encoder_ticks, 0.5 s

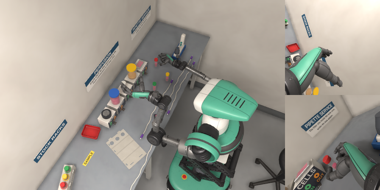R joints 13 42 6 85 46 -15 78, 642 -473 69, 83 51 -22, 52 -86 -1, 33, tips 15 13 109, 15 80 111, 6 44 74, -10 40 66, -21 39 60. L joints 74 0 -11 122 -1 -98 119, 535 117 558, 76 -62 18, -64 -71 28, 96, tips 15 12 123, 21 -106 124, 4 -106 125, -13 -107 122, -28 -104 102. Torso joints 215. Base. Camera 97 776 1594, 27 -48 -83, -89 -46 -3
2195,2529,2115,3015,2572,1883,2933,33,15,13,109,15,80,111,6,44,74,-10,40,66,-21,39,60,2894,2045,1923,3436,2039,929,3400,96,15,12,123,21,-106,124,4,-106,125,-13,-107,122,-28,-104,102,215,0,0,2048

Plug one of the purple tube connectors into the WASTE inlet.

2223,2622,2138,3117,2495,1589,2980,34,15,13,109,15,80,111,6,44,74,-10,40,66,-21,39,60,2893,2045,1923,3437,2038,929,3400,96,15,12,123,21,-106,124,4,-106,125,-13,-107,122,-28,-104,102,215,0,0,2048
